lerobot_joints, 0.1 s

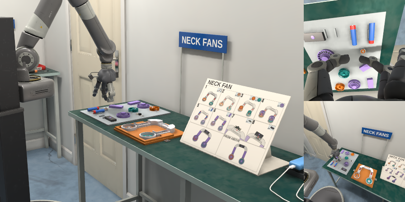R joints 32 22 12 129 -19 35 -88, 440 -150 872, 0 -1 -100, 39 92 -1, 24, tips 0 -25 158, 30 124 157, 0 23 160, -30 124 157. Torso joints 739. Camera -985 -1645 1378, 75 62 -24, 64 -77 1
{"j1.pos": 32.0, "j2.pos": 22.0, "j3.pos": 11.8, "j4.pos": 128.6, "j5.pos": -18.8, "j6.pos": 35.1, "j7.pos": -88.5, "grip.pos": 16, "thumb_x.pos": 0.0, "thumb_y.pos": -24.9, "thumb_z.pos": 158.3, "index_x.pos": 30.3, "index_y.pos": 124.2, "index_z.pos": 157.3, "middle_x.pos": 0.0, "middle_y.pos": 22.8, "middle_z.pos": 160.0, "ring_x.pos": -30.3, "ring_y.pos": 124.2, "ring_z.pos": 157.2, "t1.pos": 739.5}

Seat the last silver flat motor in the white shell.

{"j1.pos": 28.4, "j2.pos": 23.6, "j3.pos": 11.7, "j4.pos": 128.4, "j5.pos": -18.6, "j6.pos": 33.1, "j7.pos": -83.4, "grip.pos": 16, "thumb_x.pos": 0.0, "thumb_y.pos": -25.4, "thumb_z.pos": 158.0, "index_x.pos": 30.3, "index_y.pos": 124.5, "index_z.pos": 157.0, "middle_x.pos": 0.0, "middle_y.pos": 23.0, "middle_z.pos": 160.5, "ring_x.pos": -30.3, "ring_y.pos": 124.5, "ring_z.pos": 157.0, "t1.pos": 739.5}
